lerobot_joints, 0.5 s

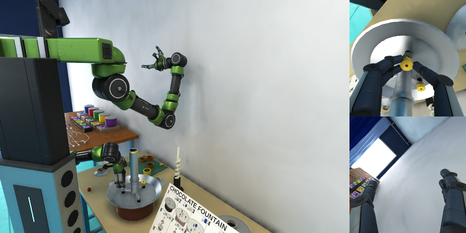R joints 31 51 116 102 -108 24, 566 -244 825, 62 73 29, 33 -58 75, 126, tips 0 -75 146, 12 74 147, -12 74 147. L joints -86 4 101 -40 -100 -90, 179 -197 152, 1 -13 -99, 98 18 -2, 18, tips 0 18 145, 12 -17 147, -12 -18 147. Torso joints 675. Base. Camera -674 -650 810, 94 18 -28, 20 -98 2
{"right_j1.pos": 31.4, "right_j2.pos": 50.8, "right_j3.pos": 115.8, "right_j4.pos": 101.6, "right_j5.pos": -108.0, "right_j6.pos": 24.4, "right_grip.pos": 100, "right_thumb_x.pos": 0.0, "right_thumb_y.pos": -74.9, "right_thumb_z.pos": 145.6, "right_index_x.pos": 11.5, "right_index_y.pos": 73.7, "right_index_z.pos": 146.7, "right_middle_x.pos": -11.5, "right_middle_y.pos": 73.7, "right_middle_z.pos": 146.7, "left_j1.pos": -86.3, "left_j2.pos": 3.5, "left_j3.pos": 101.2, "left_j4.pos": -40.3, "left_j5.pos": -99.8, "left_j6.pos": -89.7, "left_grip.pos": 14, "left_thumb_x.pos": 0.0, "left_thumb_y.pos": 17.8, "left_thumb_z.pos": 144.7, "left_index_x.pos": 11.5, "left_index_y.pos": -16.9, "left_index_z.pos": 146.6, "left_middle_x.pos": -11.5, "left_middle_y.pos": -17.7, "left_middle_z.pos": 146.7, "t1.pos": 674.8, "forward.pos": 0.0, "left.pos": 0.0, "turn_left.pos": 0.0}

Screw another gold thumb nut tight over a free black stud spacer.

{"right_j1.pos": 31.4, "right_j2.pos": 50.8, "right_j3.pos": 115.8, "right_j4.pos": 101.6, "right_j5.pos": -108.0, "right_j6.pos": 24.4, "right_grip.pos": 100, "right_thumb_x.pos": 0.0, "right_thumb_y.pos": -74.8, "right_thumb_z.pos": 145.6, "right_index_x.pos": 11.5, "right_index_y.pos": 73.6, "right_index_z.pos": 146.8, "right_middle_x.pos": -11.5, "right_middle_y.pos": 73.6, "right_middle_z.pos": 146.8, "left_j1.pos": -86.1, "left_j2.pos": 3.2, "left_j3.pos": 99.2, "left_j4.pos": -40.1, "left_j5.pos": -97.9, "left_j6.pos": -88.2, "left_grip.pos": 3, "left_thumb_x.pos": 0.0, "left_thumb_y.pos": 8.5, "left_thumb_z.pos": 141.5, "left_index_x.pos": 11.5, "left_index_y.pos": -8.5, "left_index_z.pos": 143.7, "left_middle_x.pos": -11.5, "left_middle_y.pos": -6.9, "left_middle_z.pos": 142.9, "t1.pos": 674.8, "forward.pos": 0.0, "left.pos": 0.0, "turn_left.pos": 0.0}
